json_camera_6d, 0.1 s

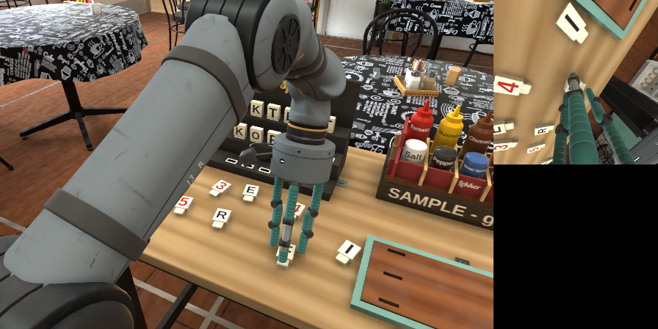R 72 146 630, -12 94 31, 68 31 -67, 44. Base. Camera 511, 1 -81 -58
{"arm": {"position": [0.072, 0.146, 0.630], "rotation": [0.727, -0.134, 0.674, 0.677, 0.305, -0.670], "gripper": 0.044}, "base": [0.000, 0.000, 0.000]}

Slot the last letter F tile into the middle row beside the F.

{"arm": {"position": [0.074, 0.143, 0.635], "rotation": [0.716, -0.033, 0.697, 0.683, 0.240, -0.690], "gripper": 0.044}, "base": [0.000, 0.000, 0.000]}
